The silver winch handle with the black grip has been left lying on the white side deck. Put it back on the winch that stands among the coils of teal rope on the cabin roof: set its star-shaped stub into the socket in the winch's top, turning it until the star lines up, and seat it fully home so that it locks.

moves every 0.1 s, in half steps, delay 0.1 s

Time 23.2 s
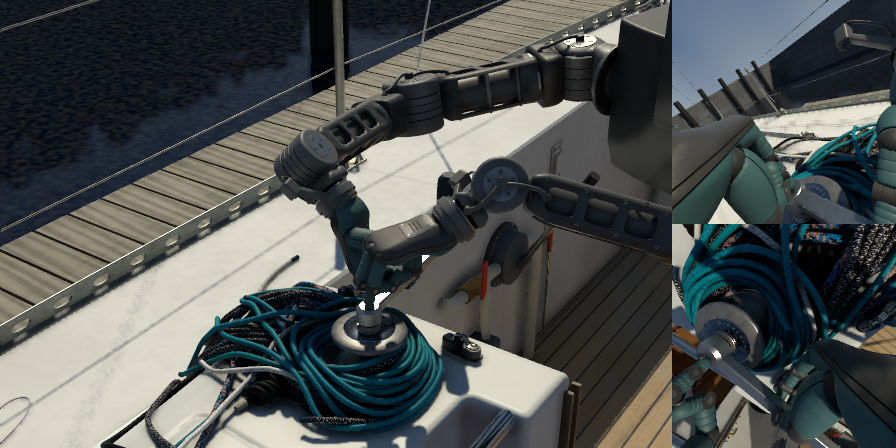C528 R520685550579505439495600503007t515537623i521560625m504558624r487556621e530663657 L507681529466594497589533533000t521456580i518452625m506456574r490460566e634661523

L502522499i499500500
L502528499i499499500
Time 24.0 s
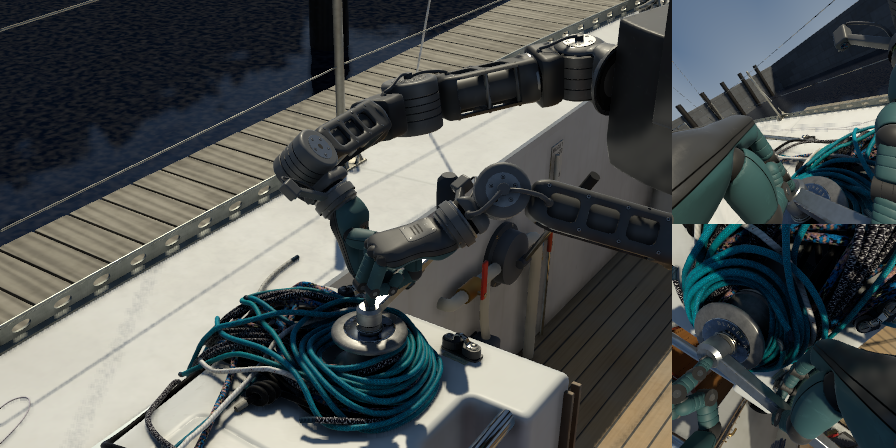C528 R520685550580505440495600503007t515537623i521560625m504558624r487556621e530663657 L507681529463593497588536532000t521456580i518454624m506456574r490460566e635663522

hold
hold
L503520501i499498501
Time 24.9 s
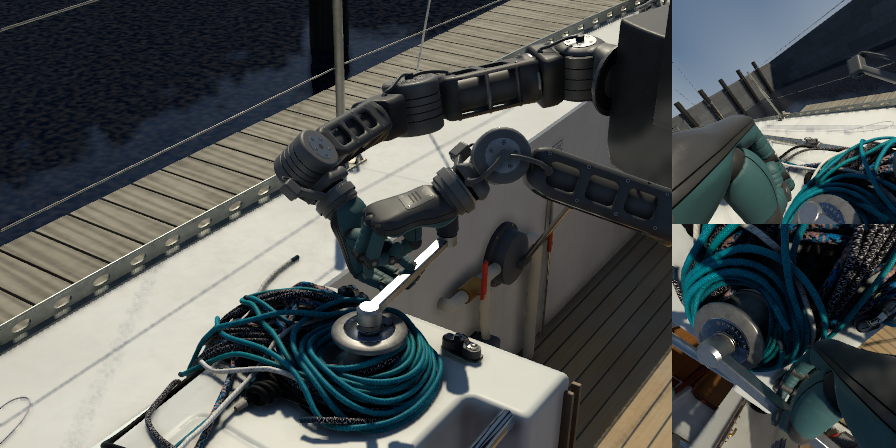C528 R520685550579505440495600503007t515537623i521560625m504558624r487556621e530663657 L507670529466594497589533533000t521456580i517452625m506456574r490460566e632657524

hold
Li500502500
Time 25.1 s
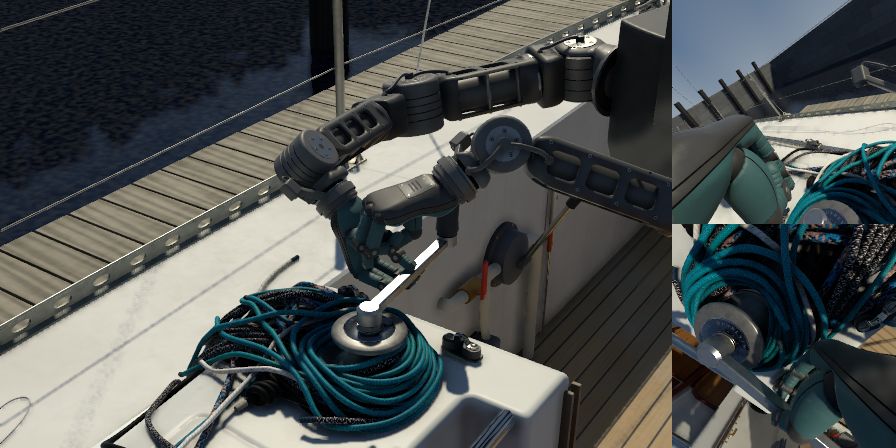C528 R520685550579505439495600503007t515537622i521560625m504558624r487557621e530663657 L507667529466594497589533533000t521456580i517452624m506456574r490460566e632655524

hold
R499498498t501533483i498474488m500488494r501496499
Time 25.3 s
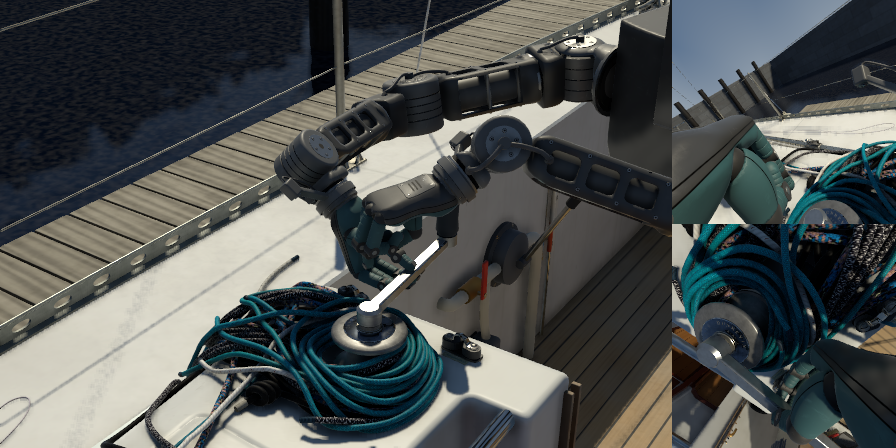C528 R520685550579505439495600503007t516537622i521560625m504558624r487557621e530663657 L507666529466594497589533533000t521456580i517452624m506456574r490460566e631655524

R499500498t500512496i499491497m500496498r500499500 Li500499500
R500504500t500499500i500501500m500501500r500501500
Rt500497500i500503500m501503500r500503500
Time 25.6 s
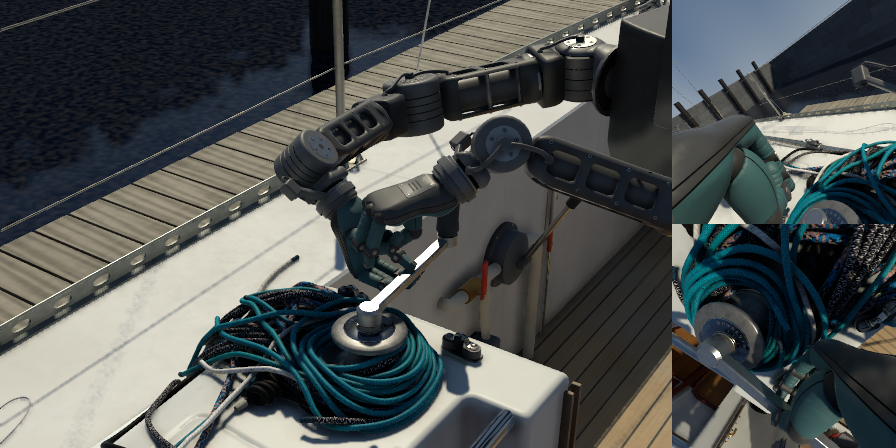C528 R520685550579505439495600503008t516537623i521560625m504559624r487557622e530663657 L507667529466594497589533533000t521456580i517453624m506456574r490460566e632655524

R498504501t500500499i500501500m500501500r500501500 L500498500i500502500
R488504507t500499500i500502500m500502500r500502500 L505492501
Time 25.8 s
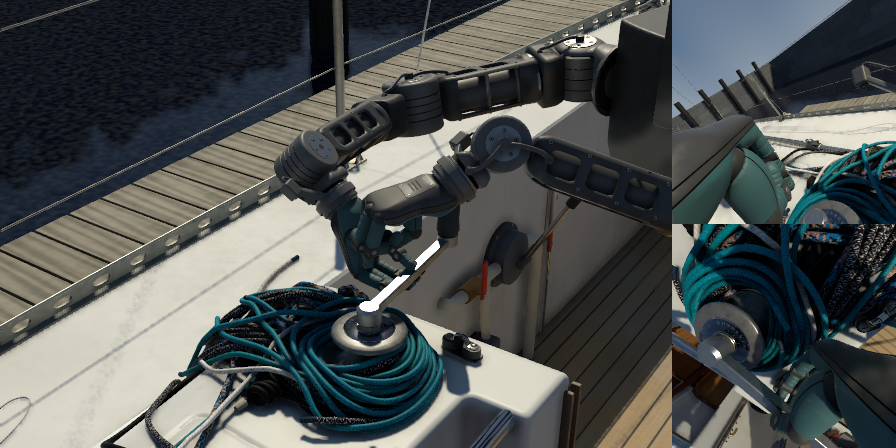C528 R520685550579505439495600502012t516534623i521562625m504560624r487558622e530663657 L507666529466594497589533533000t521456580i517452624m506456574r490460566e632655524

R477502516t500490500i500509500m500509500r500511500 L515480505i500501500
R459494532t500478500i500517500m500518500r500521500 L527462509i500499501
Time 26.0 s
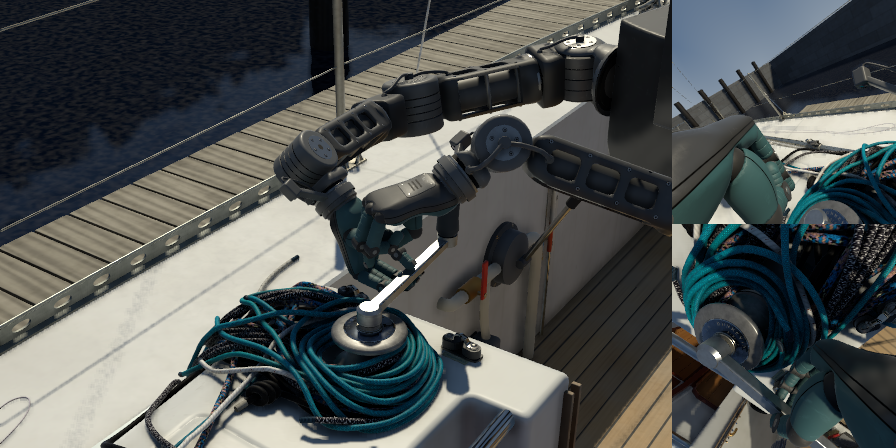C528 R520685550579505439495600502013t516534623i521563625m504561624r487559622e530663657 L507666529466594497589533533000t521456580i517453624m506456574r490460566e632654524

R443484544t500481501i500513500m500515501e497482507 L536448513
R438466547t499490501e499472503 L540440516
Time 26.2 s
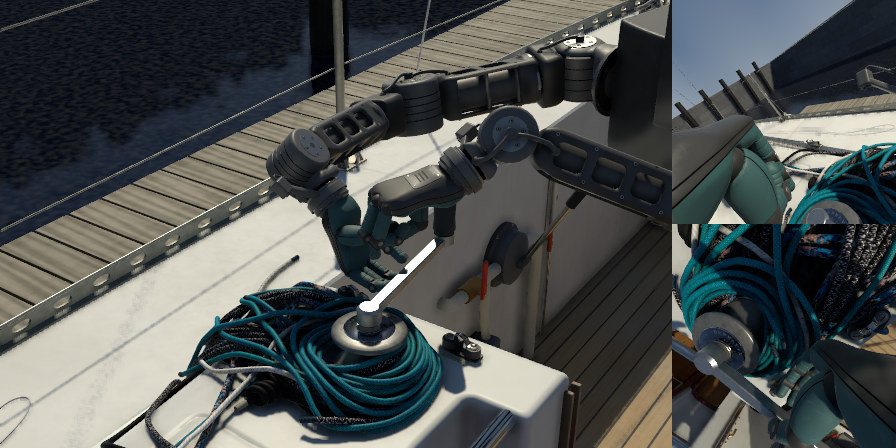C528 R517685552579505439495600502024t516528623i521569625m504567624r487566622e530663658 L509664530466594497589533533000t521456580i517453624m506456574r490460566e633653523

R441450545i500502500e500466493 L539440514
R446442542t500501500m500501500e503464486 L531454512
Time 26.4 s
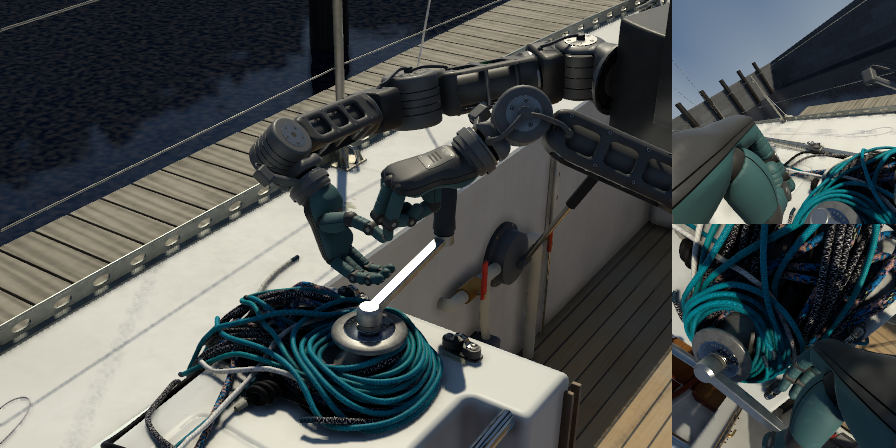C528 R510683557579505439495600503048t516514624i521578625m504578625r487579622e529660658 L513658531466594497588533533000t521456580i518454624m506456574r490460566e636650521

R450444537t500501500 L520472506
R463456527 L509486504
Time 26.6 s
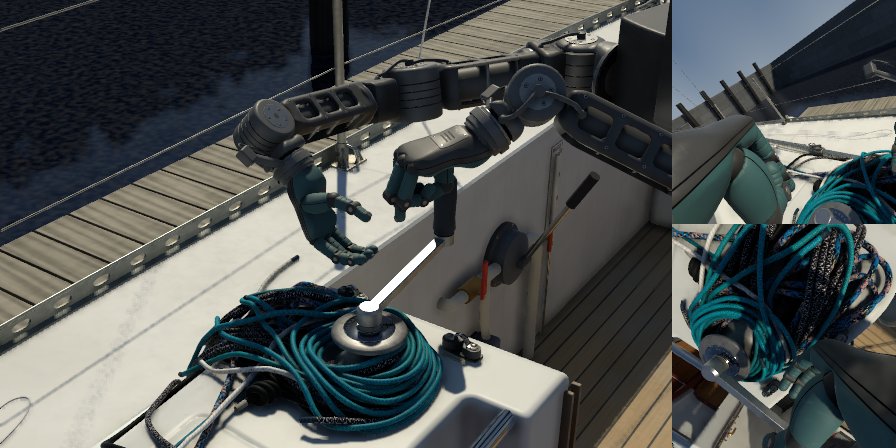C528 R503676563579505439496600503050t515514624i521579625m504579625r487580622e530656657 L517651533466594497588533533000t521456580i518454624m506456574r490460566e637648520

R478472518 L503496501
R489488509
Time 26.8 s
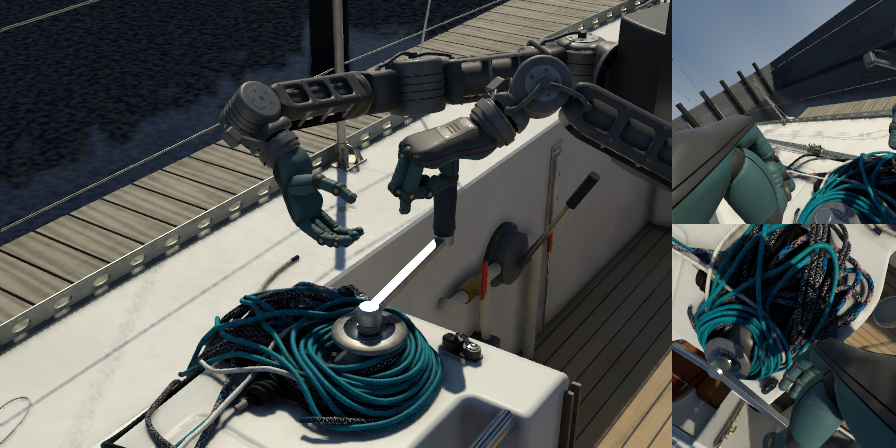C528 R499672566579505439495600503050t515514624i521579625m504579625r487580622e531652654 L518649533466594497589533533000t521456580i518454624m506456574r490460566e638647520

hold
R500500500
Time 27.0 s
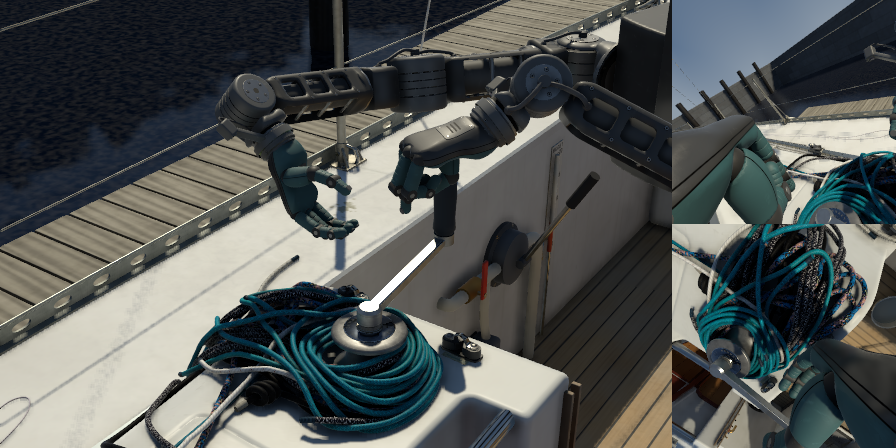C528 R497669567579505439496600503050t515514624i521579625m504579625r487580622e531651653 L519649533466594497589533533000t521456580i518454624m506456574r490460566e638647520

hold
hold
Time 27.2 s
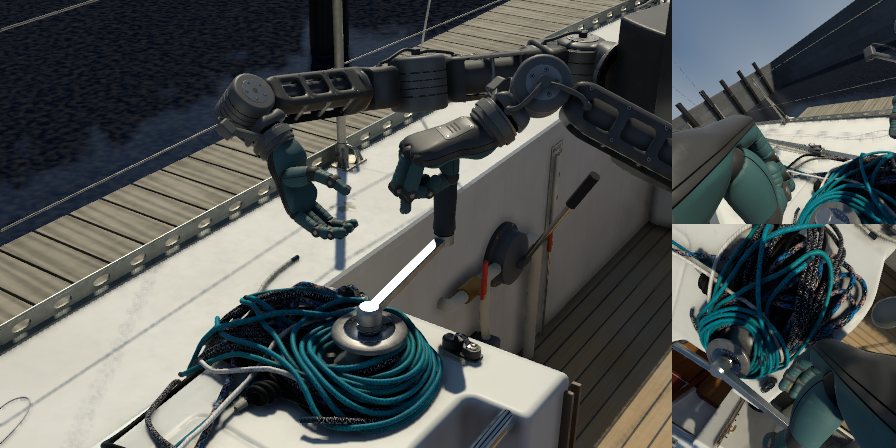C528 R497669567579505439495600503050t515514624i521579625m504579625r487580622e531651653 L519649533466594497589533533000t521456580i518454624m506456574r490460566e638647520

hold
hold
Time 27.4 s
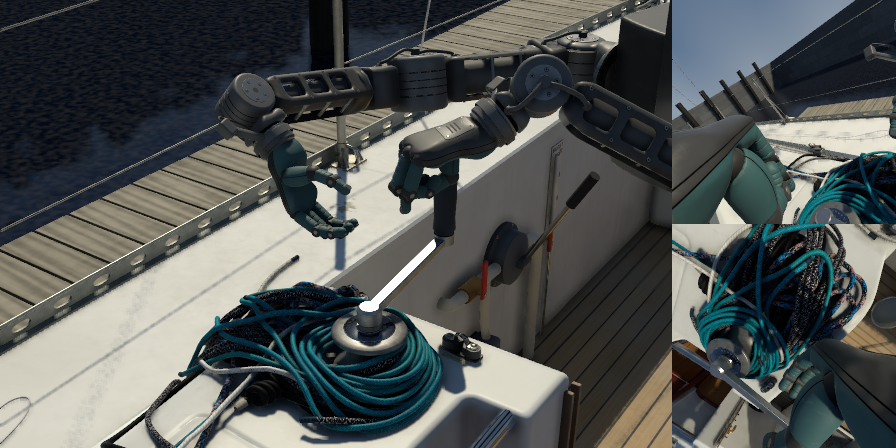C528 R497669567579505439495600503050t515514624i521579625m504579625r487580622e531651653 L518649533466594497589533533000t521456580i518454624m506456574r490460566e638647520

hold
hold
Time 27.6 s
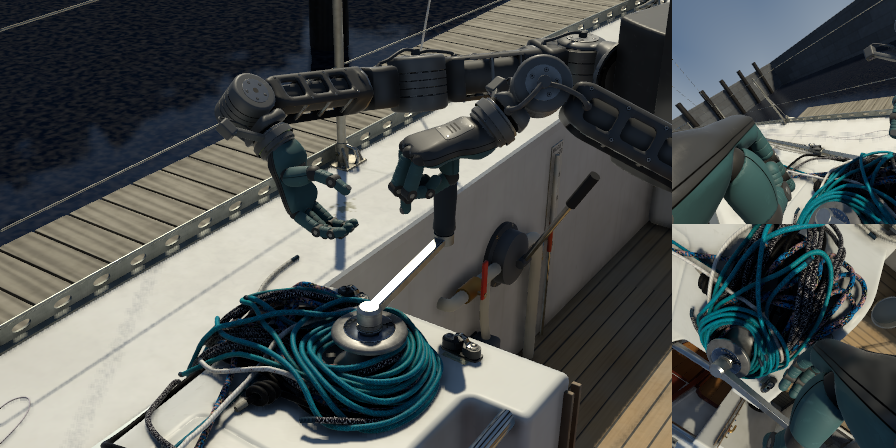C528 R497669567579505439495600503050t515514624i521579625m504579625r487580622e531651653 L518649533466594497589533533000t521456580i518454624m506456574r490460566e638647520

hold
hold
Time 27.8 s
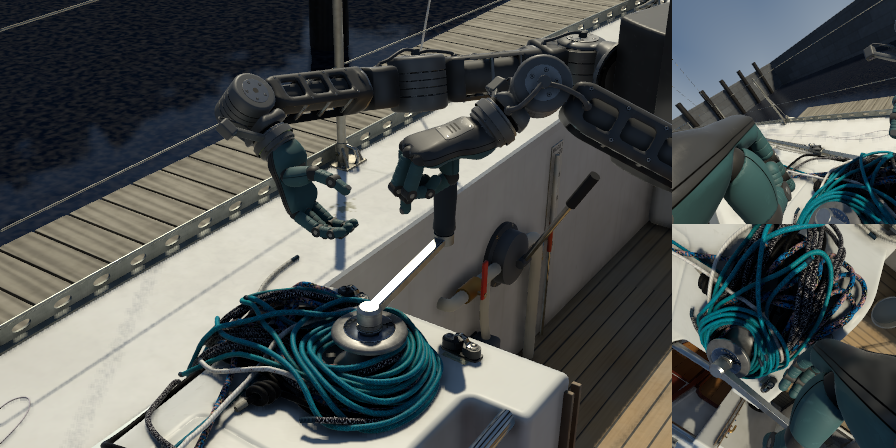C528 R497669567579505439495600503050t515514624i521579625m504579625r487580622e531651653 L518649533466594497589533533000t521456580i518454624m506456574r490460566e638647520

hold
hold
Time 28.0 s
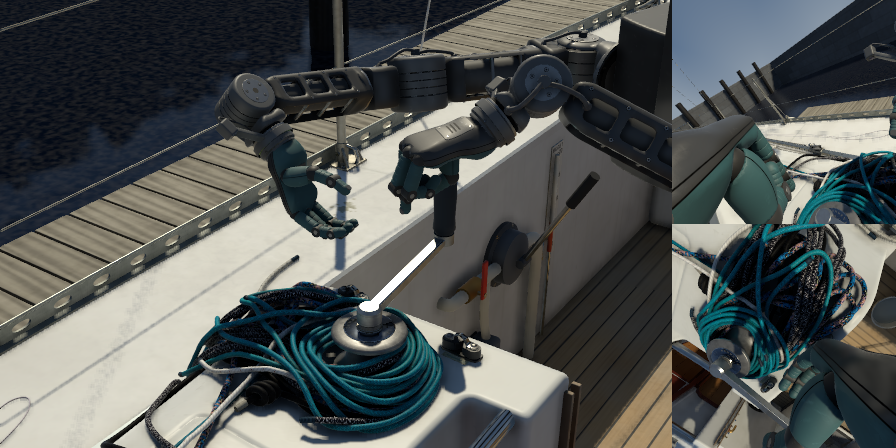C528 R497669567579505439495600503050t515514624i521579625m504579625r487580622e531651653 L518649533466594497589533533000t521456580i518454624m506456574r490460566e638647520

done
